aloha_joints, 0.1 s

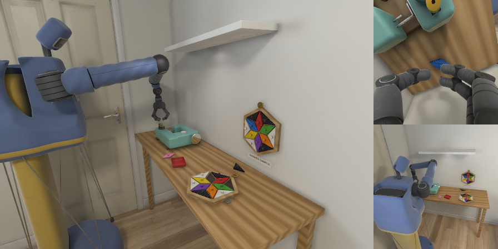R joints 101 1 -107 84 -71 8 28, 776 210 944, 7 5 -100, -83 56 -3, 17, tips 0 -21 158, 15 19 160, -15 18 160. Torso joints 708. Base. Camera 162 -1351 1355, 47 84 -27, 87 -50 -4
[1.755, 0.011, -1.863, 1.468, -1.246, 0.141, 0.496, 0.11, 0.000, -0.021, 0.158, 0.015, 0.019, 0.160, -0.015, 0.018, 0.160, 0.708, 0.000, 0.000, 0.000]

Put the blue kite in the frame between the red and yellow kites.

[1.716, -0.097, -1.936, 1.311, -1.237, 0.222, 0.466, 0.11, 0.000, -0.021, 0.159, 0.015, 0.019, 0.160, -0.015, 0.018, 0.160, 0.709, 0.000, 0.000, 0.000]
